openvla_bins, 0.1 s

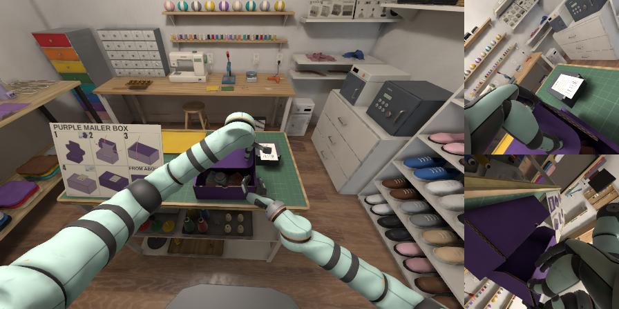R 75 88 568, 4 -69 72, -100 -3 2, 22, tips 12 22 105, 18 56 105, 4 57 106. L 62 -12 600, 3 66 75, -27 73 -63, 48, tips 13 -3 104, 17 -63 105, 3 -64 104. Base. Head 3 41. Camera 601, 0 -72 -69

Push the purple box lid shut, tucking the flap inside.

140 131 122 128 128 128 69 128 128 128 128 128 128 128 128 128 128 133 127 139 128 128 103 128 128 128 128 128 128 128 128 128 128 128 128 128 128
